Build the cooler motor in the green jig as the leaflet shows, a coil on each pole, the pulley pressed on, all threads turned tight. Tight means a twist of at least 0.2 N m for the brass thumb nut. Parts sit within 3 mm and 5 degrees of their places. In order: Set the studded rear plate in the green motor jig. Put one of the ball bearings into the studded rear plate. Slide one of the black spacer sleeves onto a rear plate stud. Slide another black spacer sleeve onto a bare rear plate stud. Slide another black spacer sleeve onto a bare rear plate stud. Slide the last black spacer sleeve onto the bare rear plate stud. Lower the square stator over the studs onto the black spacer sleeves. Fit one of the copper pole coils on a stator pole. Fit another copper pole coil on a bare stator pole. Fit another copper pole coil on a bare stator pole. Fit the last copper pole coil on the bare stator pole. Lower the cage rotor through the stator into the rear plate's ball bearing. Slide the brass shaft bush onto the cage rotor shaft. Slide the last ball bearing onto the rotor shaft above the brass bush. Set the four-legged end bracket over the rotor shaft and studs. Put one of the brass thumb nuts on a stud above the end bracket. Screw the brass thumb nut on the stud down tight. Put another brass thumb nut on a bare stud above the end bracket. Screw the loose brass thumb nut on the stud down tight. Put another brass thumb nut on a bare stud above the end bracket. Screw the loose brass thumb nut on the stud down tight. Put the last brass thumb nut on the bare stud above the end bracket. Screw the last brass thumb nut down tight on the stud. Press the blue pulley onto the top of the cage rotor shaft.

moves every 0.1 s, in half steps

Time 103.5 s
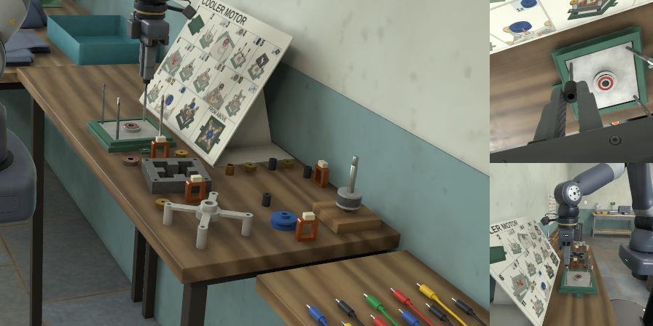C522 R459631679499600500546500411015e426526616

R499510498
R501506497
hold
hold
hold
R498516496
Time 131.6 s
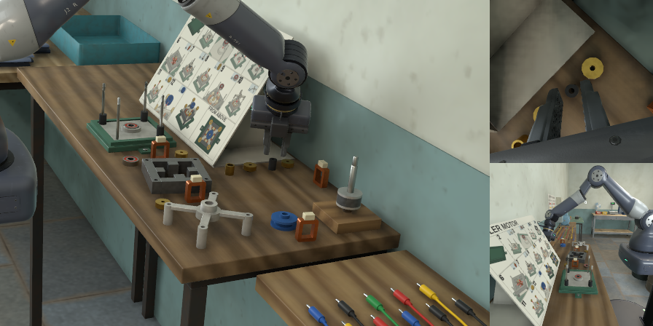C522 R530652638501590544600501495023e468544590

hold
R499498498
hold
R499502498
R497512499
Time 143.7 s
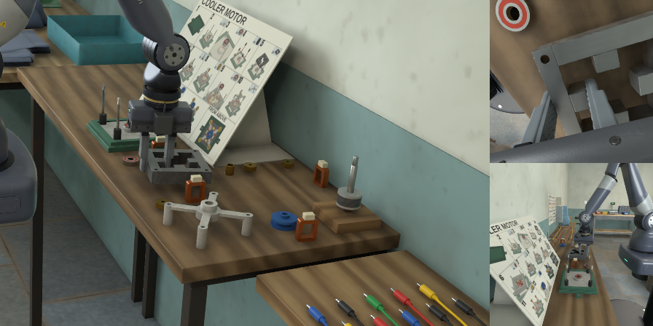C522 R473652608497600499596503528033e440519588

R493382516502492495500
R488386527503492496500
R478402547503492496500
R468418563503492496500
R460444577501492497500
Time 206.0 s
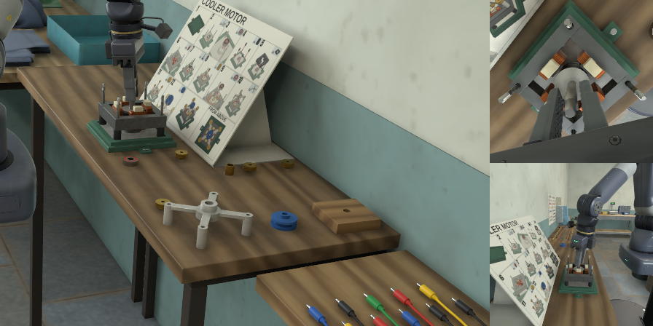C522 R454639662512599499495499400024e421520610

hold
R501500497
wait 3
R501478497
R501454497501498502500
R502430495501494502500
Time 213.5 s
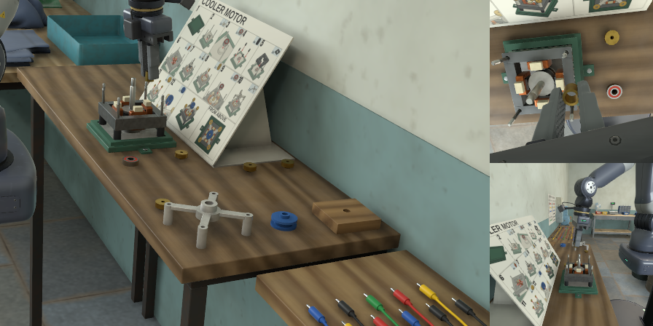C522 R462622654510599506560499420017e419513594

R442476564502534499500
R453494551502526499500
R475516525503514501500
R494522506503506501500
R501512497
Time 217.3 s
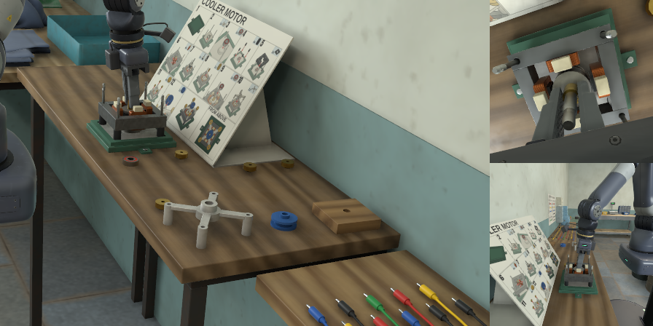C522 R455642662511599505546500411021e422521610

hold
hold
R499498498
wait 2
R501478497
R501454497
R499428498
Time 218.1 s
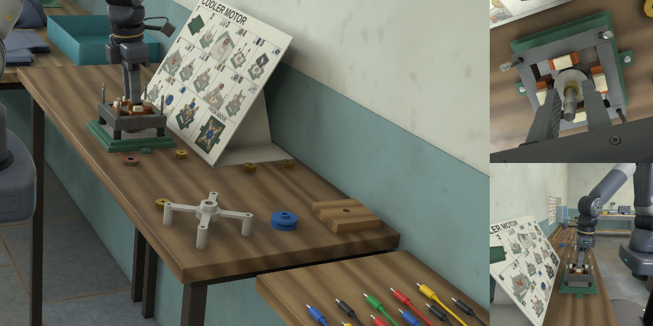C522 R455638662511599505546500411026e421519607

R496414493
R476430468499500503500
R457458439498500505524
R474482416498500505500
R502494401497500504500
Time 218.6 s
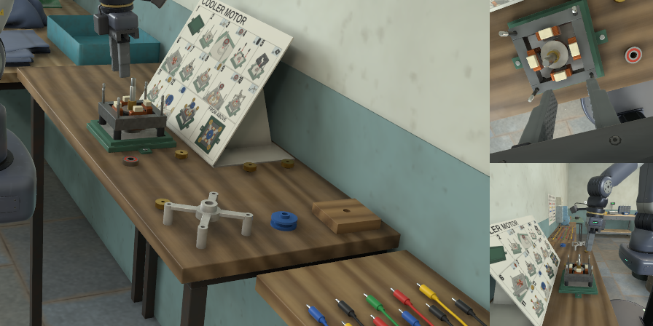C522 R449623651508600505546500411040e413511592

R530500397496500505500
R540504403497500506500
R542522418497500506500
R535544440497500506500
R524572464496500505500
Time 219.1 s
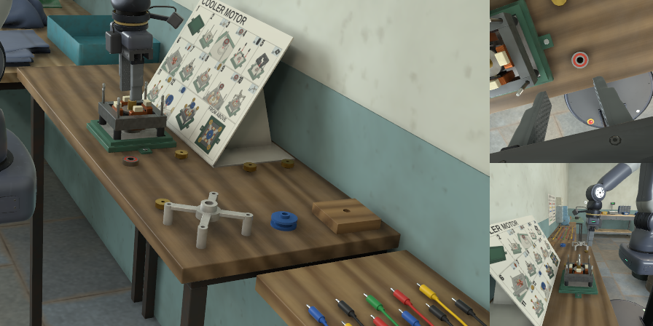C522 R458628628503600502546501411050e416509584

R509594484496500505500
R503600496497500504500
R499594498497500504500
R499570498
R499544498
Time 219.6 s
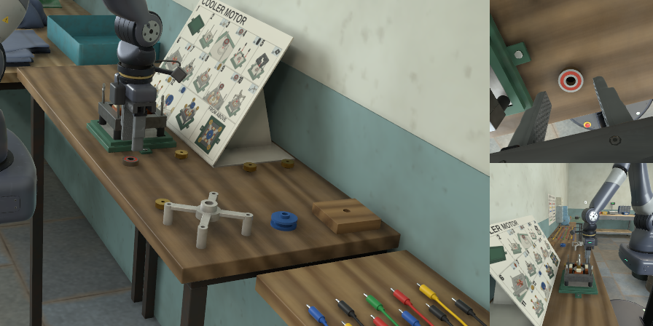C522 R459652627499600499546500411050e432519598

R499520498
hold
hold
hold
hold
R499510498
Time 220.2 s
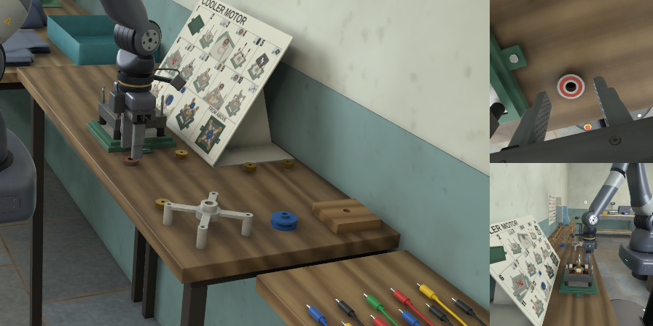C522 R459655626500600500546500411050e433520600

R499522498
R500524500
R500518500
R499508498
hold
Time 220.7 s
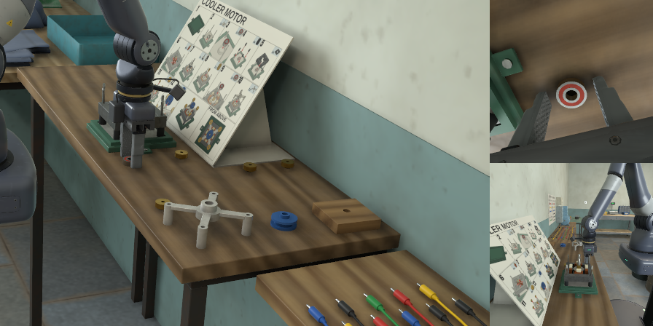C522 R459659626499600500546500411050e436523603

R499500498
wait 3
R499498498500500500460
R499498498500500500460
R499498498500500500460
R499500498500500500462
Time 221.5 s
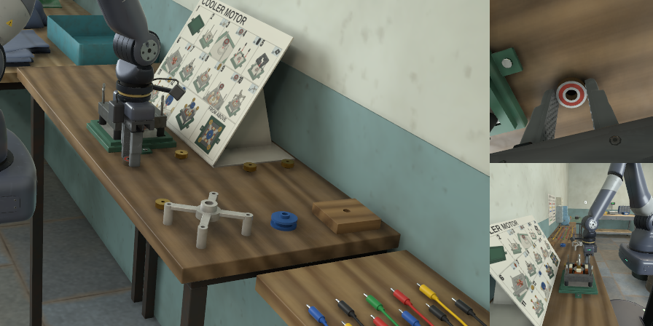C522 R459659627499600500546500411031e436523603

hold
hold
R499490498
R499472498
R494448501
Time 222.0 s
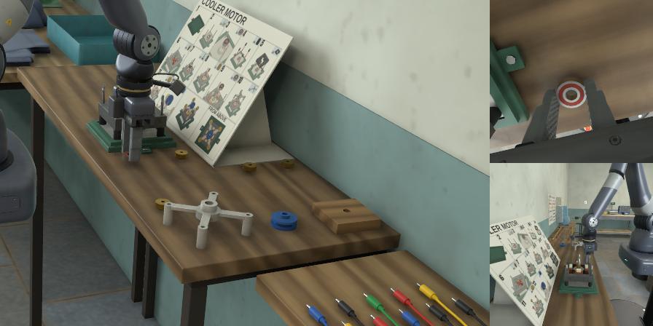C522 R459655627499600499546500411031e435521602

R483428507
R467420516
R449424523
R441428534
R447434545
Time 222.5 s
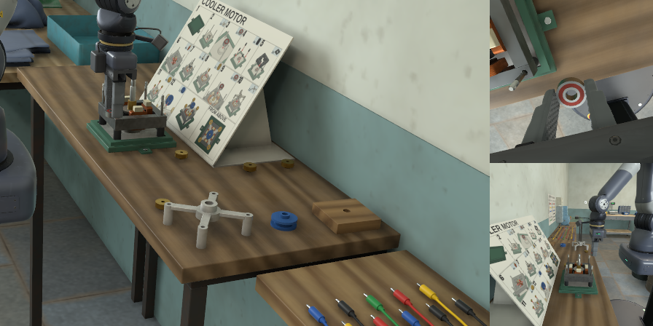C522 R448635633500600499546499411031e418512591

R466434559
R495440569
R518444579
R534452579
R540468576
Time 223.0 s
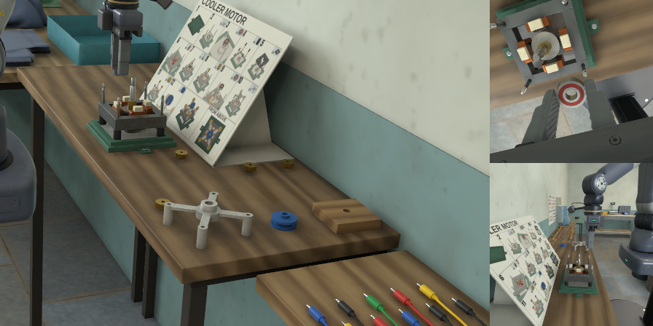C522 R450620653499600499546500411031e415512594

R538490570
R528510551
R514524522
R504524503
hold
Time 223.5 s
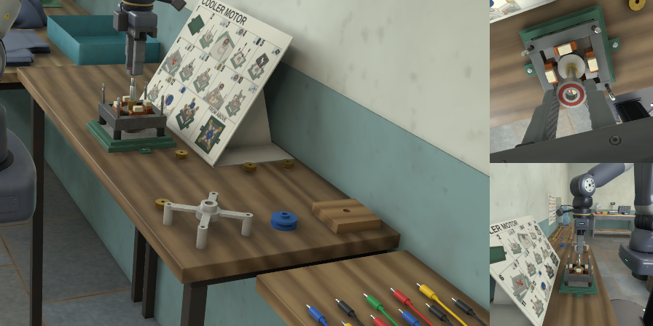C522 R454624662499600499546500411031e420517603

hold
hold
R501508497
R501518497
R501520497
R499518498
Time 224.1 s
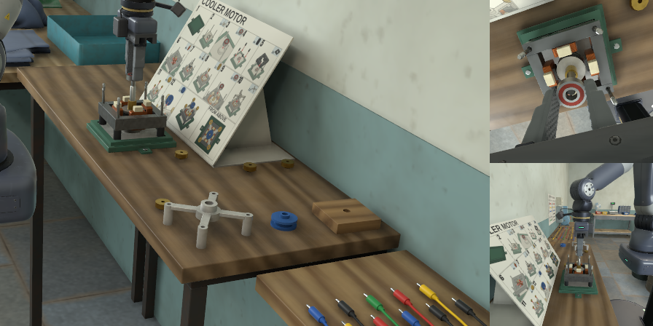C522 R455627662499600499546500411031e421518605

R499516498
R499518498
R501518497
R501514497
R501506497
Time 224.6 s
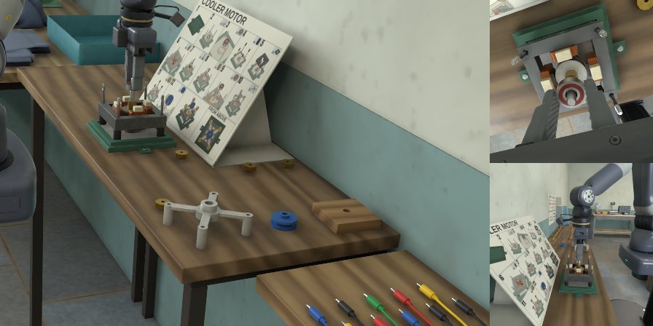C522 R455632662499600499546500411031e422519607

R499502498
hold
hold
R501514497
R501528497
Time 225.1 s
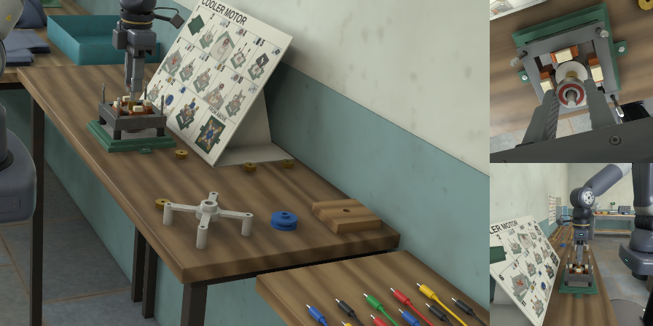C522 R455634662499600499546500411031e423520608

R501526497
R499516498
R499508498
hold
hold
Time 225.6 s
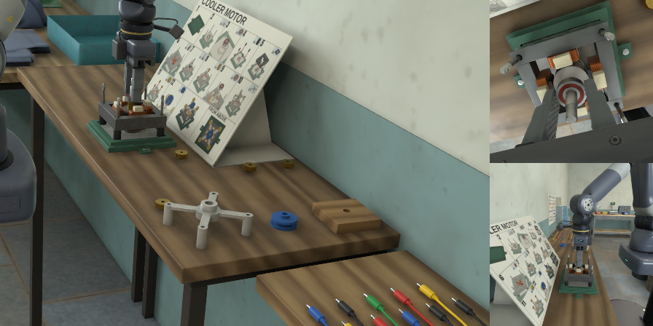C522 R455638662499600499546500411031e424521610

R501500497500500500510
hold
hold
hold
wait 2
R499480498
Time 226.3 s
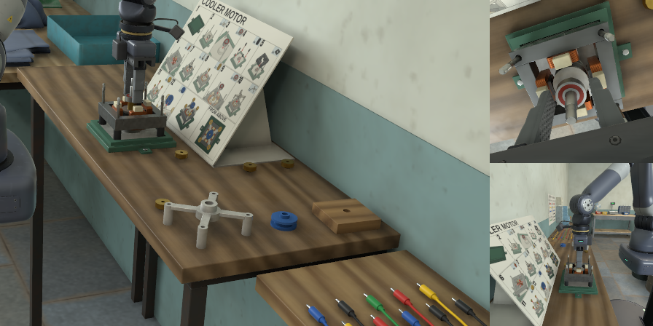C522 R455638662499600499546500411041e424522610

R498456496
R501432493
R507420483500500500505
R521436454500498500500
R534460424500496500500
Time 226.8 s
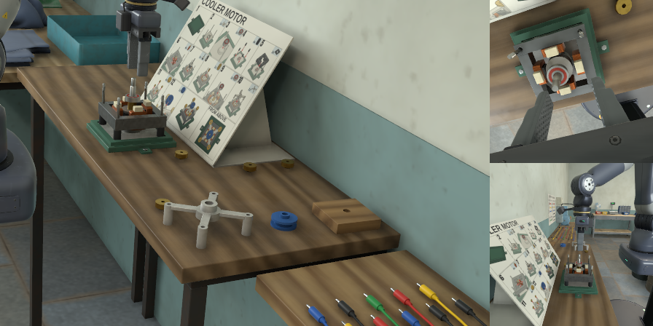C522 R458622656500600500547500412046e420515600

R540488407500494500500
R541500404500494500500
R543508403500494500500
R542512406500494500500
R542516406
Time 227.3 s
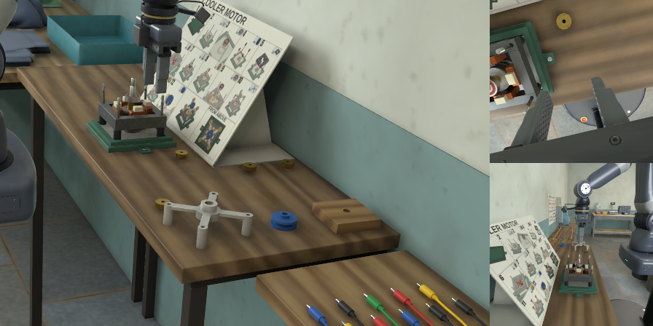C522 R469623630499600500552501414046e421511587

R542516406499494498500
R542516406499494498500
R542518406500494500500
R541518404498494501500
R541518404497494499500
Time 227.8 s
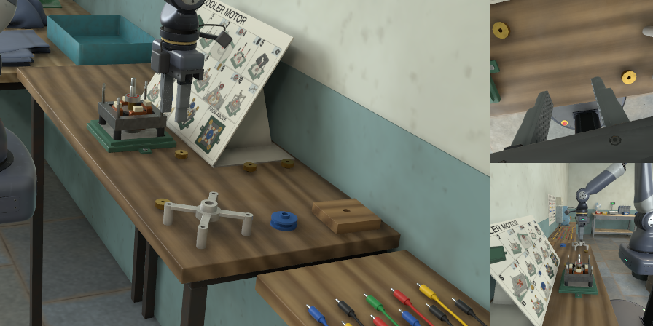C522 R481628605499600501556501417046e425511579

R542518406499494498500
R542518406499494498500
R544520405499494498500
R541522409498494501500
R541524409498494501500
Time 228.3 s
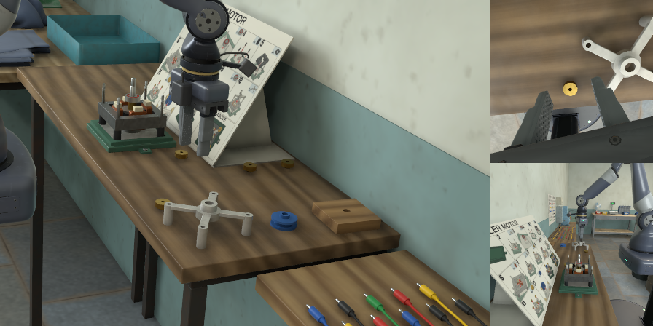C522 R492633581499600501561502421046e434513572

R541528409
R539536417499496498500
R530542431499496498500
R518542458
R507534484
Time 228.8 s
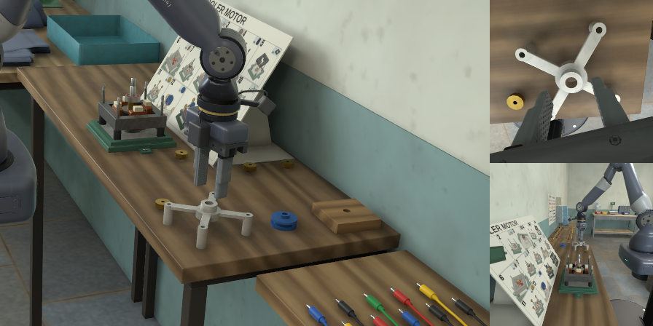C522 R500644564499600501563501422046e446519564

R500520500
R498506501
hold
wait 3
R496500502
hold
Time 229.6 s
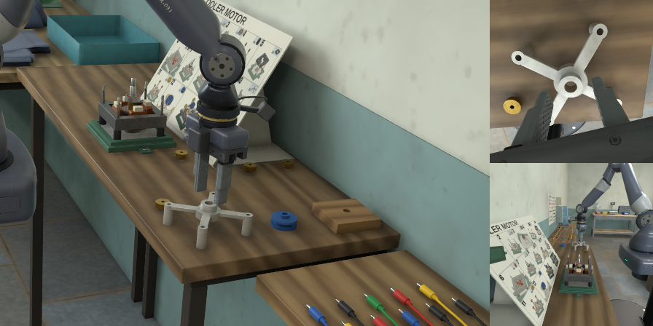C522 R500645564499600500563501422046e448520564

hold
R500498500
hold
R500500500500498500500
R500512500
R500524500
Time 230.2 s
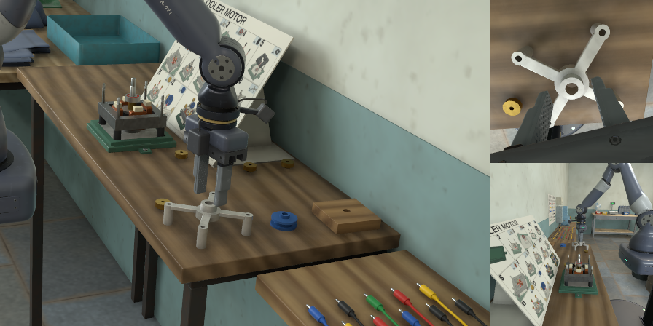C522 R500647564499600500563501423046e449521564

R500526500
R500522500
hold
R497504499
hold
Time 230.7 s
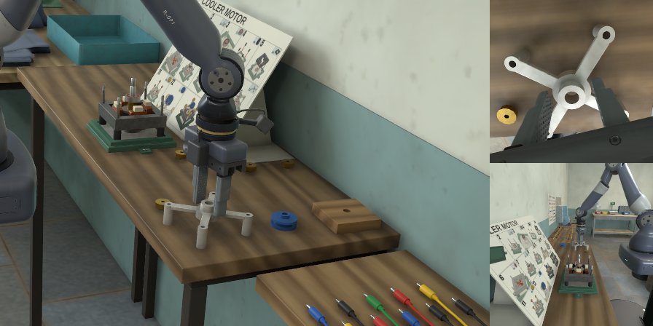C522 R500651564499600500564501423046e452523564

hold
R500498500500500500460
R500498500500500500460
R500498500500500500460
R499500498500500500466
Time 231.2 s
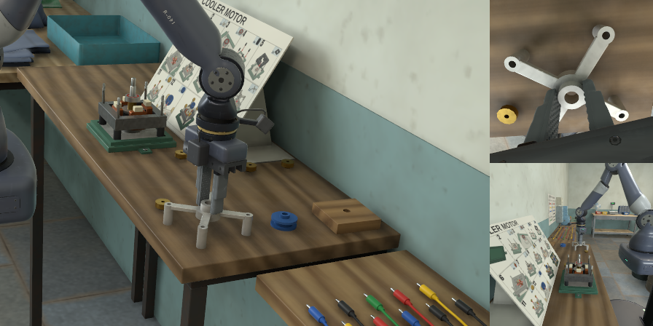C522 R500651564499600500563501423028e452523564

hold
hold
R498496501
R498480501
R495460507
R476452531500502500500
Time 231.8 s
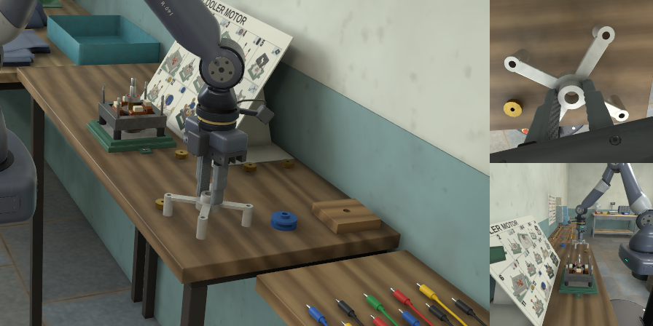C522 R499646566499600500563501423027e449521565

R457450558500504500500
R447456575500504500500
R444462581500506500500
R440468583500506500500
R442472582503506501500
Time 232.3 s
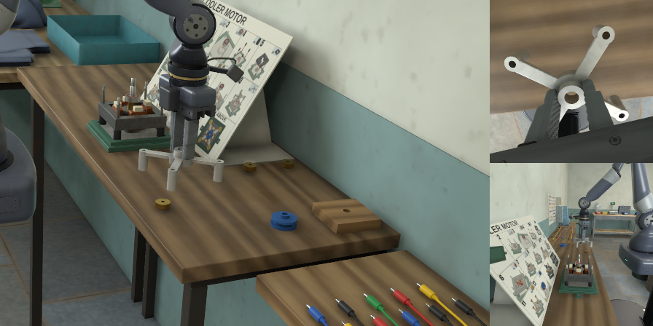C522 R485635586500600499559500420027e433513573

R444474585503506501500
R446474589500506500500
R447472591500506500500
R452472590503506501500
R457474592503506501500
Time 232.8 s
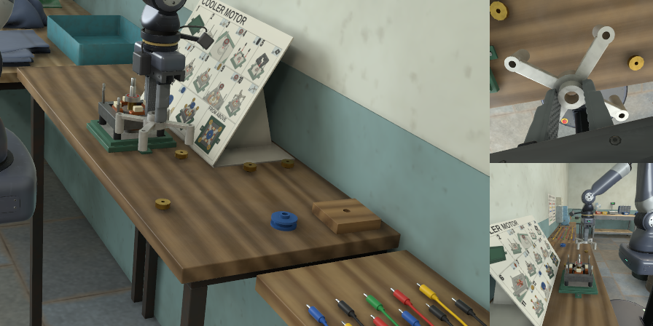C522 R470628610500600500555500416027e421510579

R461474595501506502500
R464472597501506502500
R467472598500506500500
R470474599502506499500
R473474601503506501500
